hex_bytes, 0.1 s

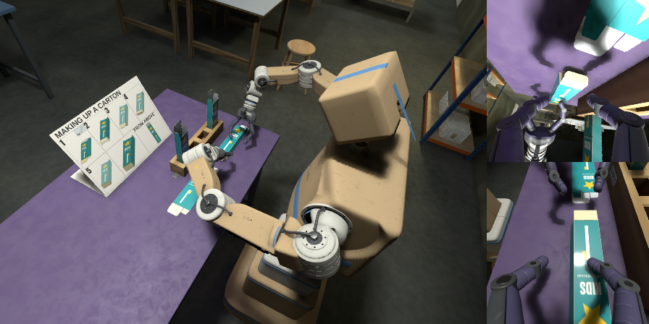R 73 909 894, -25 77 -59, -89 5 44, 57, tips 0 -37 146, 0 37 147. L -7 887 777, 22 70 68, -98 18 13, 55, tips 0 36 146, 0 -36 147. Base. Camera 961, 8 77 64, 99 -10 0

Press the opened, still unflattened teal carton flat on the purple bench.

7DF80281E8008008008B08008008008008008007FC7EA84F800800800905800800800800800800800800800
